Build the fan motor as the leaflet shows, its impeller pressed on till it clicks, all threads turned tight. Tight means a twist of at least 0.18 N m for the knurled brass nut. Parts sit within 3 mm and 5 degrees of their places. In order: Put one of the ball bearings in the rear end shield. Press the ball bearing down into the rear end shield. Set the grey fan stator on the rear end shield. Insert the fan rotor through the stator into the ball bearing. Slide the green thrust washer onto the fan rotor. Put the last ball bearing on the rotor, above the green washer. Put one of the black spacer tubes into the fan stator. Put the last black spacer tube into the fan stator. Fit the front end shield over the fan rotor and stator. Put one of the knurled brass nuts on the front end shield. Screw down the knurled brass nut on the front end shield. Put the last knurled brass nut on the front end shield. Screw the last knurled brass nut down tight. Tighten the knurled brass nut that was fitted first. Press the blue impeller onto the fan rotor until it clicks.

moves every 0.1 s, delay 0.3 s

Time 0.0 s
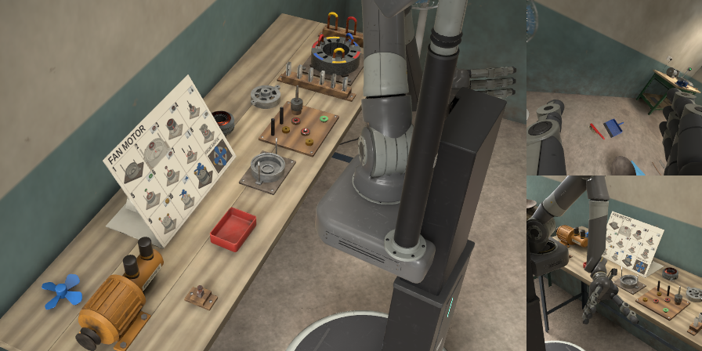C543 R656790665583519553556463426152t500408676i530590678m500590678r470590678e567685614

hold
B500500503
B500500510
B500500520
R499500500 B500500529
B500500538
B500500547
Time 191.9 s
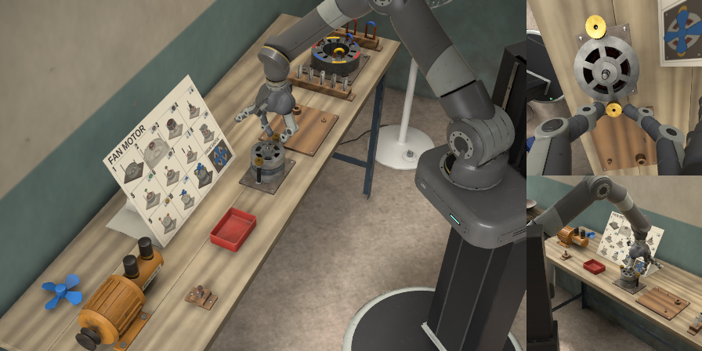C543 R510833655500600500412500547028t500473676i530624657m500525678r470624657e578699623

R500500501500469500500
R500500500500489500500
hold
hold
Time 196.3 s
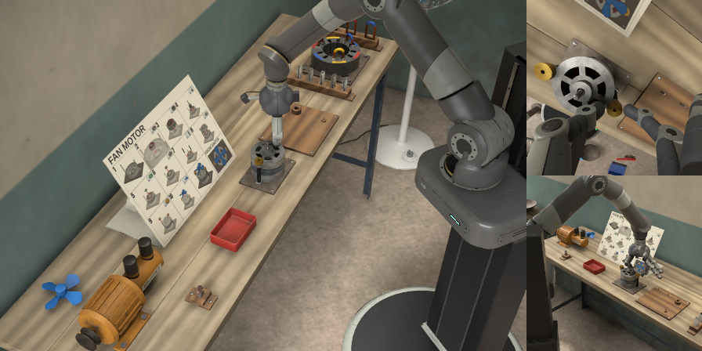C543 R510833655500600500486500599029t500473676i530621660m500525678r470622659e571697615

R501500500500446500500
R500500500500446500500r500504496
R499500500500446500500
R500500500500449500500t500504500m500495500r500503497
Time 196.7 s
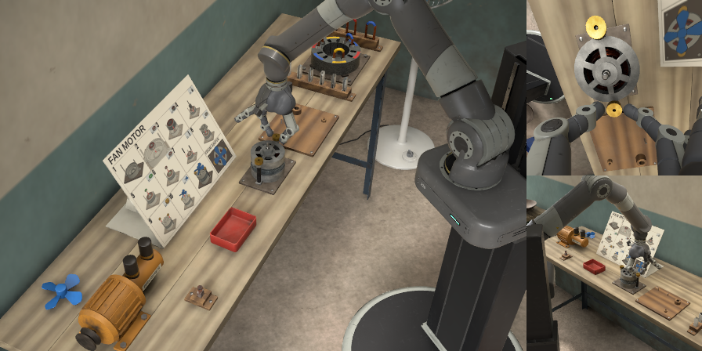C543 R510833655500600500412500547029t500473676i530624657m500525678r470622660e578700624

R501500500500468500500m500494500e508505509
R500500500500489500500t500504500
R500500500t500499500m500498499
R500500500500505500500t500503499i500498502m500492497r500502498
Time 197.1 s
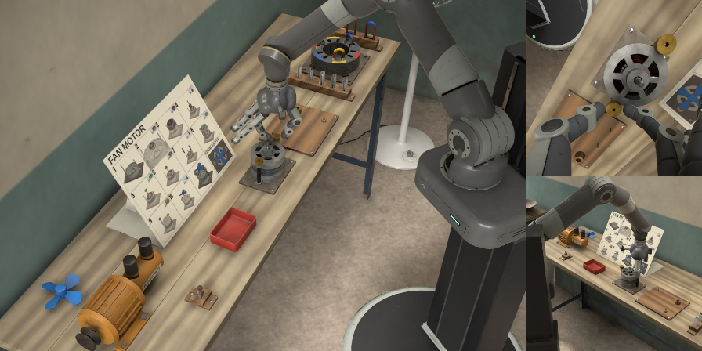C543 R510833655500600500402500479024t500475676i530624657m500522678r470621660e582702628

R500500500500524500500t500508497i500494505m500486494r500498501
R500500500500544500500t500511496i500493506m500483493r500494505
R500499500500554500500i500492506r500493505
R501499500500555500500t500510497i500492506m500483494r500494504e490494488
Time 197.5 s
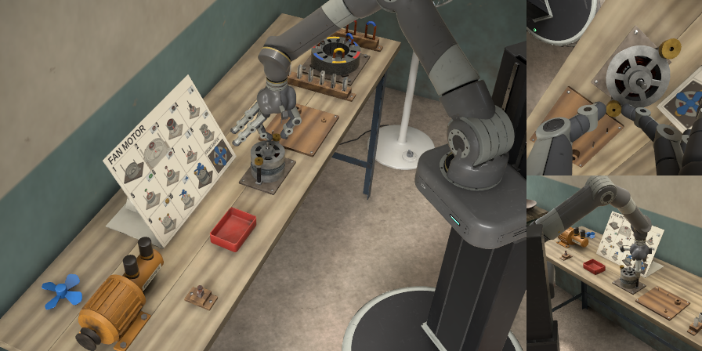C543 R510833655500600500401500486022t500475676i530624658m500520678r470620661e582702628

R501499500500555500500i500492506r500496503
R500499499500554500500i500492505r500499501
R500499499500554500500i500492505
R500499499500554500500i500492505e490496487
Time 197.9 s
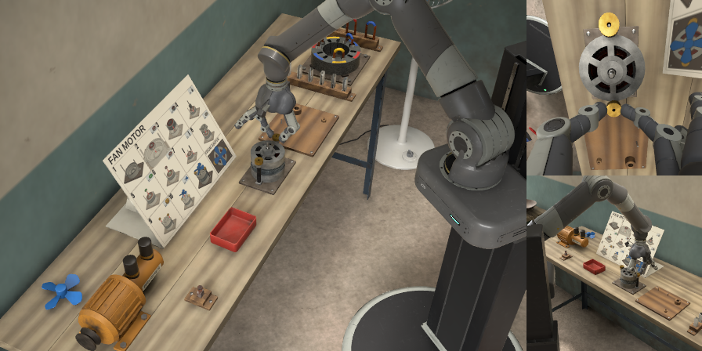C543 R510833655500600500421500561019t500477675i530614665m500520677r470608670e578700623

R500499499500554500500i500492505
R500499499500555500500i500492504
R500499499501555500500
R500500499501554500500e489498485
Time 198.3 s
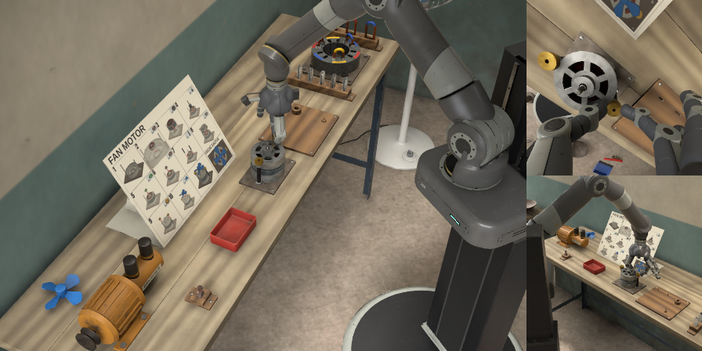C543 R510833655500600500502500600019t500477675i530604672m500520678r470608670e571698615

R500499499500554500500i500496502r500499500
R500499500500554500500
R499500499500554500500
R499499499500554500500r500495503e487502484
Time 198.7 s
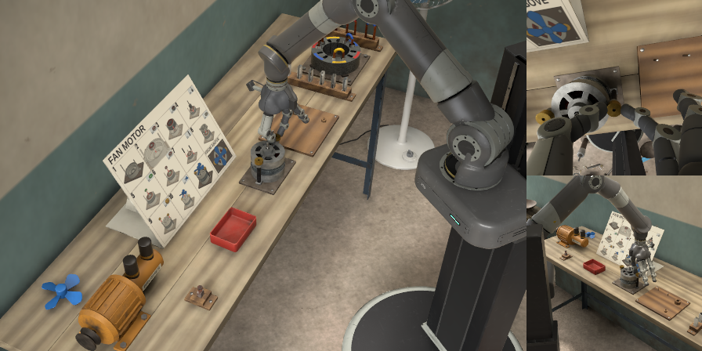C543 R510833655500600500576500565019t500477675i530598675m500520678r470608670e566697609

R500499500500554500500r500493504
R499500500500551500500
R499499500501532500500
hold
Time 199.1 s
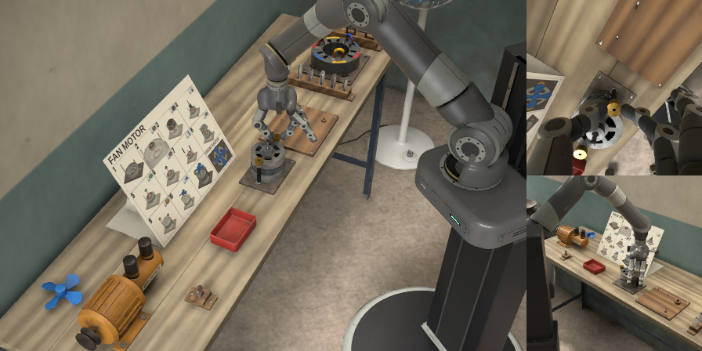C543 R510833655500600499599500488019t500477675i530595676m500520678r470604672e560698601

Rr500498501
hold
Rt500507497m500487495
Rt500502499m500495498r500501500
